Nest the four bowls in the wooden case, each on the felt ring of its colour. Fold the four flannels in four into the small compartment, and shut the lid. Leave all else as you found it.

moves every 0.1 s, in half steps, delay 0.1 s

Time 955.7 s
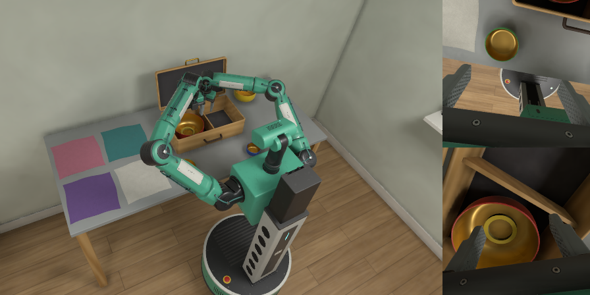C548 R513827620500600500593500462076e605772604 L491781545500600499587500550110e462749461

R580498549500512500494e566494521
R580498549500512500500e566498521
R580498549500510500495e566502521
R580498549499510499500e564504517
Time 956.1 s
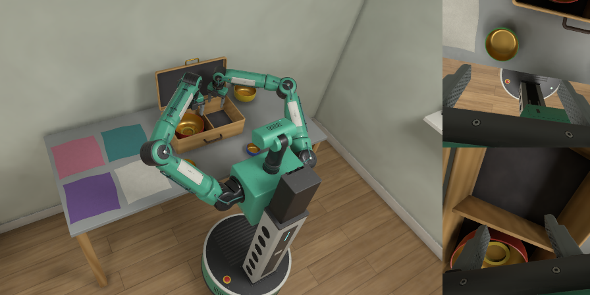C548 R530827631500600500589500454065e621771609 L491781545500600499587500550110e462749461

R581498550499512499495e562504514
R580498549500512500500e562506511
R580498549500512500494e560508510
R580500549500510500500e556510508
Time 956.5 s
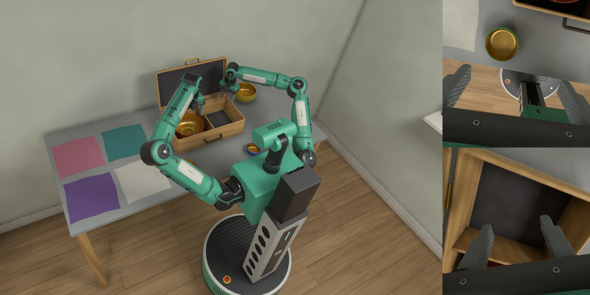C548 R545827641500600500585500447054e633771611 L491781545500600499587500550110e462749461

R578498550500510500496
R577500551501512499500
R576500553501512499496
R573504556500508500500
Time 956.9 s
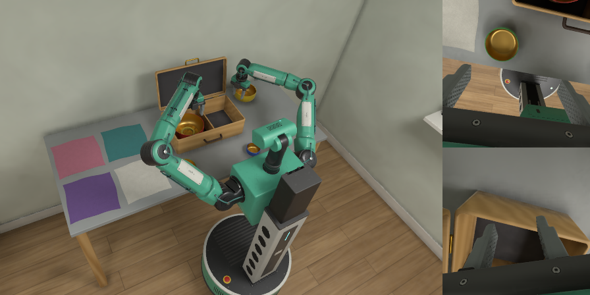C548 R563827653500600500580500440046e646773612 L491781546500600499587500550110e462749461

R570508561500506500497e531514504
R565512565500506500500
R559512568500506500500
R554518570
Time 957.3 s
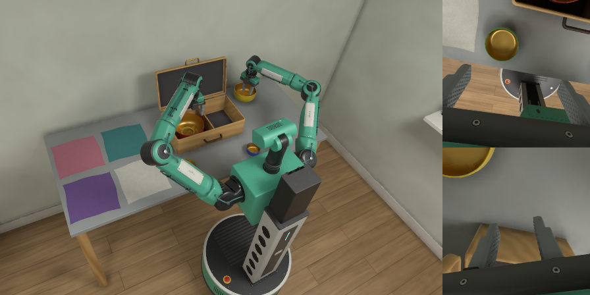C548 R579830668499600499577500436043e655778614 L491781545500600499587500550110e462749461

R551520573
R548522573
R544524571501500499497
R536528560
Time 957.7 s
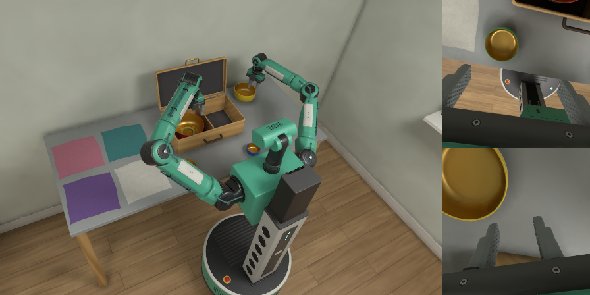C548 R590835685500600499577499436040e653784616 L491781546500600499587500550110e462749461

R526534544
R517536525e488518508
R508536509
R501526501
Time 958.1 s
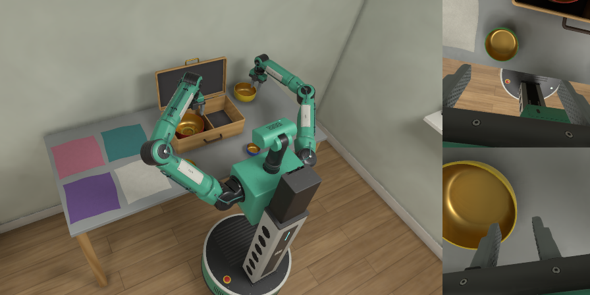C548 R594844692500600499577499436040e652788618 L491781546500600499587500550110e462749461

R499516499
R500506497
hold
R500498497
